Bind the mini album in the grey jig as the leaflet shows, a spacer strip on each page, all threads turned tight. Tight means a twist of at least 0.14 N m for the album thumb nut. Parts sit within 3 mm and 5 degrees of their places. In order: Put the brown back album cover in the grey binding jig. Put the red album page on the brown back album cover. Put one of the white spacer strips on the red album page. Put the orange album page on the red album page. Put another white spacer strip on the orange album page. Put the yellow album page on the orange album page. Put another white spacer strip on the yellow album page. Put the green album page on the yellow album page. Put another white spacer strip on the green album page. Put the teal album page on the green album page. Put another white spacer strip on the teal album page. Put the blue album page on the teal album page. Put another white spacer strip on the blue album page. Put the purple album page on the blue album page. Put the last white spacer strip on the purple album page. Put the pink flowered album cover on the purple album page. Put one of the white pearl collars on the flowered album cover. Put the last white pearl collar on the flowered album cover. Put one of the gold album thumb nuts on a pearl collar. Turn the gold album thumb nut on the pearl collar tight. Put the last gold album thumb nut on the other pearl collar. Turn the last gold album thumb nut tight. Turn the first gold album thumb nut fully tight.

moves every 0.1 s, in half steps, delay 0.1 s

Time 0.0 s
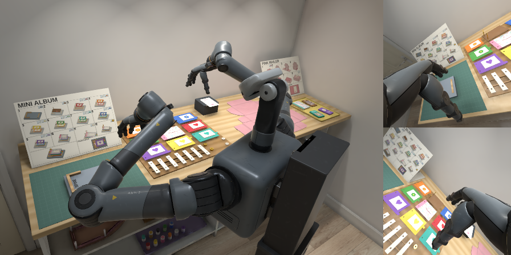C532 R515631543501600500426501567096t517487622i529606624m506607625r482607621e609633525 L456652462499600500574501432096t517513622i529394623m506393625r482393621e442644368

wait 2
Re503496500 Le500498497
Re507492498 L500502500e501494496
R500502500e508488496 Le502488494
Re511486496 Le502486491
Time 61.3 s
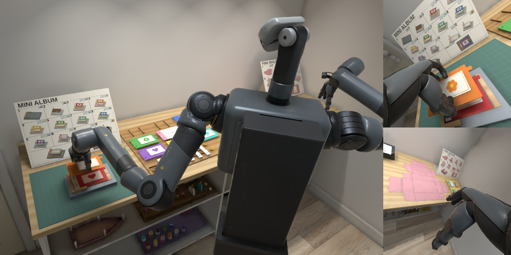C532 R661631525500600499521501598096t517487622i529606623m506607625r482607621e694612424 L401694465502600500565499424031t517486609i527422610m506455564r486457556e483650388

L508510495
L501506498
L497504501
hold
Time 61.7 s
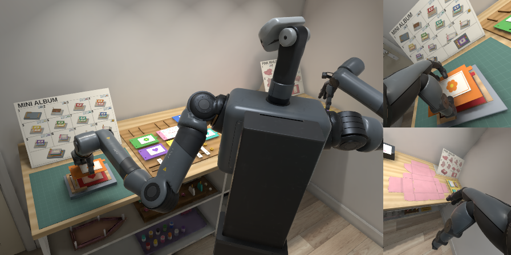C532 R662631525500600499521501598096t517487622i529606623m506607625r482607621e694612424 L403696463503600500565498424031t517486609i527422610m506455564r486457556e485650387

L500502500
hold
L503502499
L502502501
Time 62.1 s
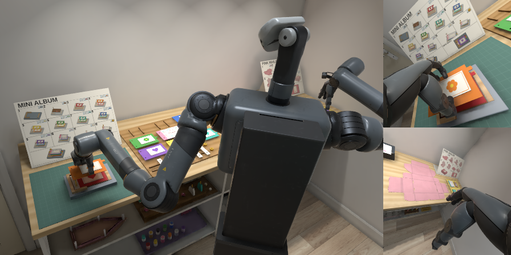C532 R662631525500600499521501598096t517487622i529606623m506607625r482607621e694612424 L403696463503600500565498424031t517486609i527422610m506455564r486457556e485650387

L499502502
L497504501
L498506499
hold
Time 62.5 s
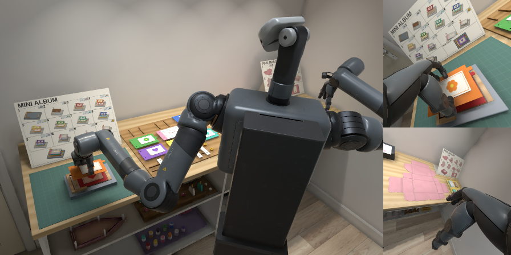C532 R662631525500600499521501598096t517487622i529606623m506607625r482607621e694612424 L403697464503600500565498424031t517486609i527422610m506455564r486457556e485651388

L501502498
hold
hold
L500508500
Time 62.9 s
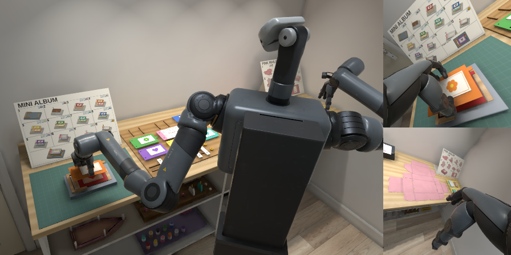C532 R662631525500600499521501598096t517487622i529606623m506607625r482607621e694612424 L403698463503600500565498424031t517486609i527422610m506455564r486457556e485651388

L500518500
L500528500
L498534499
L498534499
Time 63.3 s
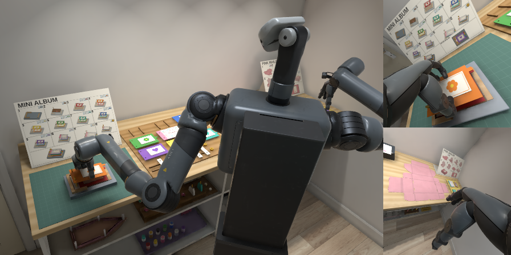C532 R662631525500600499521501598096t517487622i529606623m506607625r482607621e694612424 L403702463504600500565498424031t517486609i527422610m506455564r486457556e486652388

L500528500
L500520500
L500512500t501495499i500505499
L500506500t500498500i500502500
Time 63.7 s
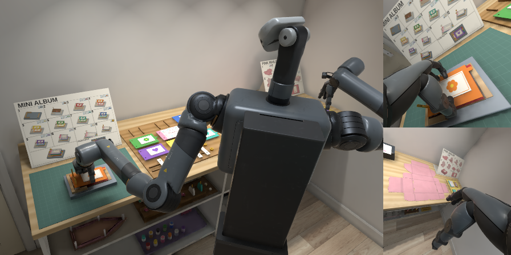C532 R662631525500600499521501598096t517487622i529606623m506607625r482607621e694612424 L403708464503600500565498424031t517486609i527422610m506455564r486457556e487653390

Lt500501501i500499501
Lt500502502i500498502
Lt500502502i500498503
hold
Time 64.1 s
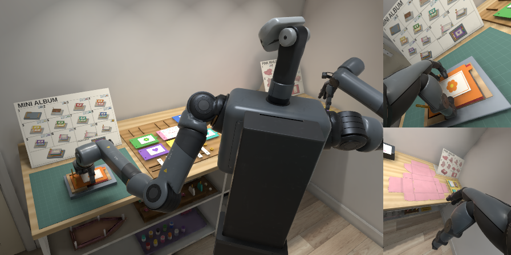C532 R662631525500600499521501598096t517487622i529606623m506607625r482607621e694612424 L403708464503600500565498424033t517487611i527421611m506455564r486457556e487654390

hold
Li500498501
hold
Li500498501
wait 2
Li500498501
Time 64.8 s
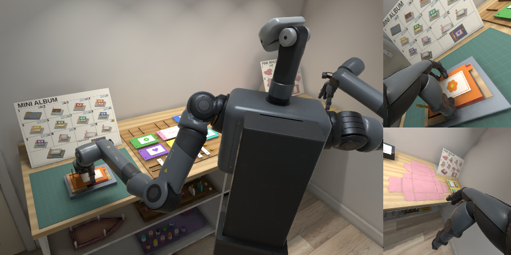C532 R662631525500600499521501598096t517487622i529606623m506607625r482607621e694612424 L403708464503600501565499424034t517488612i527420613m506455564r486457556e487654390

L500502500
L504492500
L511482505500502500500t500497496i500502496m500501511r500502510
L524476515500510500500t500492496i499509496
L540476523500518500500t500489497i499512497
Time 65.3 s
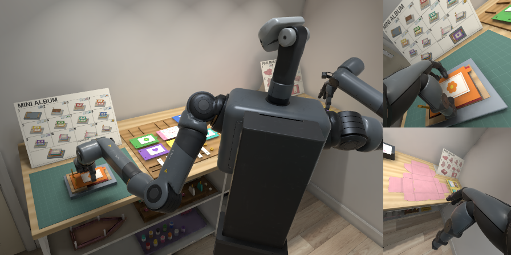C532 R661631525500600499521501598096t517487622i529606623m506607625r482607621e694612424 L405705464503600501564499423031t517486610i527421611m506456569r487459561e487653389

L554484531500528500500t500490499i499510499r500500503
L563494535500534500500t500497499m500500501
L567500537500536500500i500504500
L567502537500538500500t500501500i500502500
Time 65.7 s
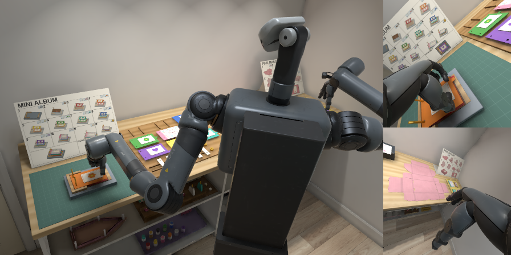C532 R662631525500600499521501598096t517487622i529606623m506607625r482607621e694612424 L417702471503600500546499411016t517476608i526432609m506456575r487459567e488651386

L567504537500538500500t500499500
L567506537500538500500t500496500
L567506537500536500500t500499500i500502499r500500499
L567504537500536500500t500497499i499505498m500500497r500500497
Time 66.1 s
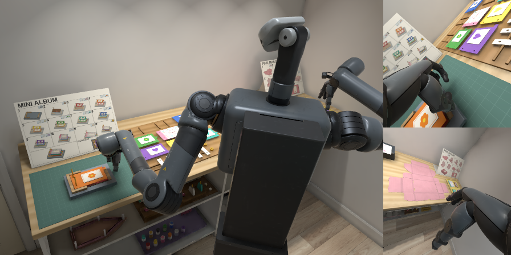C532 R662631525500600499521501598096t517487622i529606623m506607625r482607621e694612424 L431703479501600499519499402014t517475607i526434609m506456575r487459567e487649385

L567504537500538500500t500500499i500501500m500500501r500501500
L565504536501538498500t500499500i500498500m500500501r500500501
L567504537501536498500i500497501
L567506537500536500500
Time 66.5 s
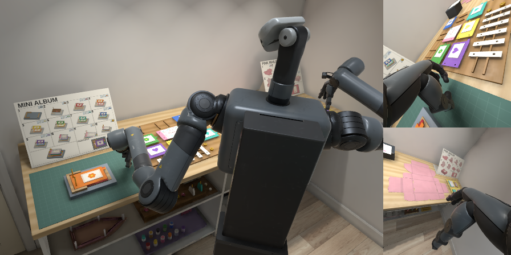C532 R662631525500600499521501598096t517487622i529606623m506607625r482607621e694612424 L446704487501600499491499400012t517474607i526435609m506456575r487460566e484648386

L567506537500536500500e480508521
L568504535500536500500e480510525
L567504537500538500500
L563504535501538498500
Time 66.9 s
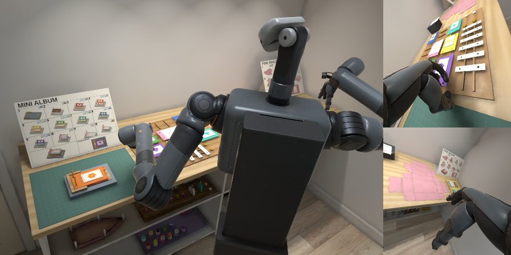C532 R662631525500600499521501598096t517487622i529606623m506607625r482607621e694612424 L461705495500600499464499407012t517474607i526434609m506456575r487459567e480650390

L556504530501536498500
L548502525500536500500
L537502521500536500500
L524500515501532498500
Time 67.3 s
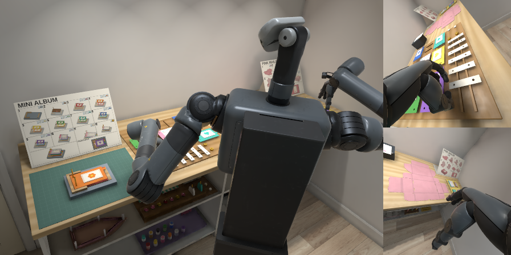C532 R662631525500600499521501598096t517487622i529606623m506607625r482607621e694612424 L472705502500600499439499421012t517474607i526434609m506456575r487459567e473650397

L511500505501520498500
hold
hold
L500500500
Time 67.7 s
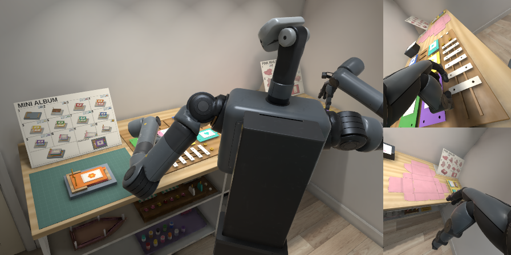C532 R661631525500600499521501598096t517487622i529606623m506607625r482607621e694612424 L474706503500600500430500429012t517474607i526434609m506456575r487459567e469650401

L500508500500500500500
L500516500500502500500
L500522500
L501526498500502500500
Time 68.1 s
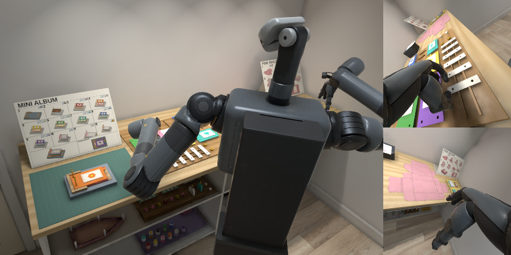C532 R662631525500600499521501598096t517487622i529606623m506607625r482607621e694612424 L475708503500600500429500430012t517474607i526434609m506456575r487459567e469650401

L501520498
L498512499
hold
L500502500
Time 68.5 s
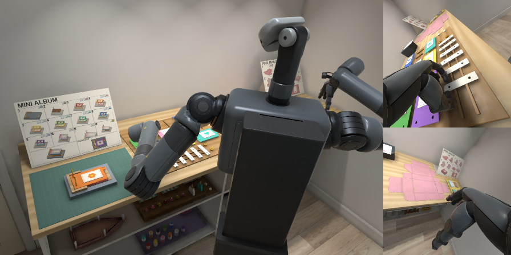C532 R662631525500600499521501598096t517487622i529606623m506607625r482607621e694612424 L475712503500600500429500430012t517474607i526434609m506456575r487459567e470651401

Lt500498500i500503500
Lt500495500i500505500
Li500505500
Li500505500
Li500505500
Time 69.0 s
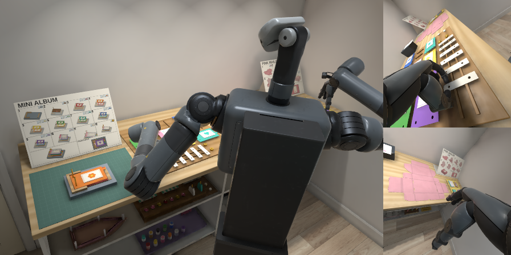C532 R662631525500600499521501598096t517487622i529606623m506607625r482607621e694612424 L475712503500600500429500430006t517470607i525438609m506456575r487459567e470651401

Lt500502500i500502499
Lt501499498i500503497m500500498r500500498
Lt501495497i500504496m500500497r500500497
Li500504498m500500497
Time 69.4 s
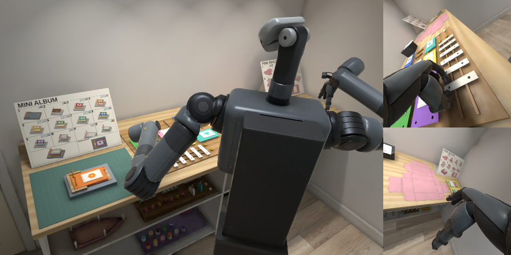C532 R662631525500600499521501598096t517487622i529606623m506607625r482607621e694612424 L475712503500600500429500430006t517471608i525441609m506456575r487459566e470651401

Lt501493498i500506498m500500497r500500497
Lm500500497r500500497
Lm500500497
Lm500500497r500500497
